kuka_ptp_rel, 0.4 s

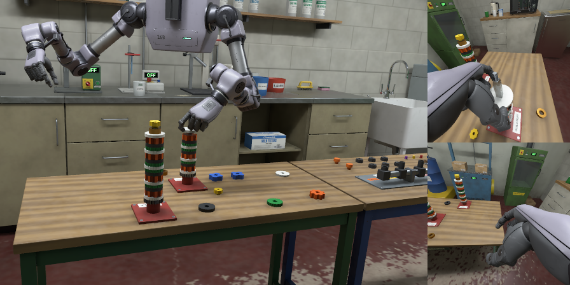R joints 13 45 115 73 -82 16, 483 -317 323, -18 42 -89, 95 31 -5, 40, tips 15 9 124, 24 84 126, 5 43 74, -11 40 66, -27 38 59. L joints 3 20 116 49 -83 6, 454 230 201, -18 -42 -89, -95 31 5, 33, tips 16 -14 111, 24 -79 112, 5 -45 63, -12 -43 55, -28 -40 51. Torso joints 622. Base. Camera 1703 708 493, -93 -29 -24, -31 95 6

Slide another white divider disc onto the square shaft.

R: PTP_REL {A1 -0.03, A2 0.06, A3 0.01, A4 0.04, A5 0.03, A6 0.01}
R: GRIP(39.5)
L: PTP_REL {A1 -0.47, A2 -0.50, A3 -0.93, A4 -0.37, A5 0.86, A6 -1.07}
L: GRIP(17.8)
